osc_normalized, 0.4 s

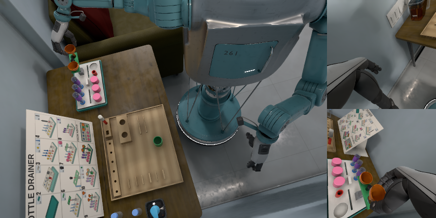R -62 -720 936, 1 0 -100, 74 -67 0, 42, tips 15 16 125, 24 73 125, 6 73 125. L 420 37 881, -28 0 -96, -96 0 28, 96, tips 15 12 123, 21 -106 124, 4 -106 125. Base. Camera 592 -231 1717, -39 -6 -92, 1 100 -7

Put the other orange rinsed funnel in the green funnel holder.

[-0.021, -0.047, -0.032, -0.004, -0.004, -0.002, 0.43, 0.000, 0.000, 0.000, 0.000, 0.000, 0.000, 0.000, 0.000, 0.000, 0.000, 0.000, 0.000, 0.000, 0.000, 0.000, -1.00, 0.000, 0.000, 0.000, 0.000, 0.000, 0.000, 0.000, 0.000, 0.000, 0.000, 0.000, 0.000]
